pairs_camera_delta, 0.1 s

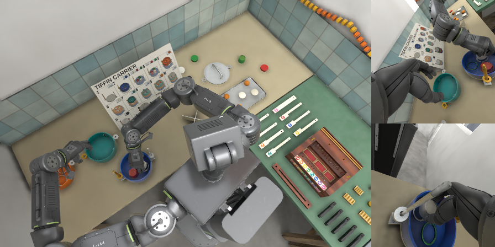R -204 192 1170, 0 37 93, 13 92 -37, 31, tips 13 17 104, 20 60 105, 5 61 105, -9 36 47, -18 35 43. L -411 127 1019, 0 37 93, -43 84 -34, 43, tips 13 -12 104, 20 -67 105, 6 -67 105, -8 -34 55, -18 -33 50. Base. Camera 2026, 0 -37 -93

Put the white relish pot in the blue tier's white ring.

R: position x=+1 y=+4 z=+5 rotation rx=-0.2 ry=+0.1 rz=+0.1 grip=-15 thumb thumb_x=+1 thumb_y=+13 thumb_z=-2 index index_x=-1 index_y=-6 index_z=-1 middle middle_x=+0 middle_y=-6 middle_z=-1 ring ring_x=+0 ring_y=+0 ring_z=+0 little little_x=+1 little_y=-1 little_z=+1 | L: position x=-1 y=+0 z=+0 rotation rx=-0.1 ry=+0.0 rz=+0.0 grip=-1 thumb thumb_x=+0 thumb_y=+0 thumb_z=+0 index index_x=+0 index_y=+0 index_z=+0 ring ring_x=+0 ring_y=+0 ring_z=-1 little little_x=+0 little_y=+0 little_z=-1 | base forward=+0 left=+0 turn_left=+0.0
